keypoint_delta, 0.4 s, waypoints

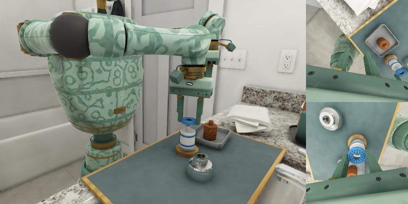R 107 201 521, 0 100 0, -91 0 42, 41. L 208 133 729, 0 100 0, -8 0 -100, 36. Base. Camera 323, 0 28 96, 100 -1 0

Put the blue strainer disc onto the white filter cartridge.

R499519500490501504509501496 L500500500 B500500500
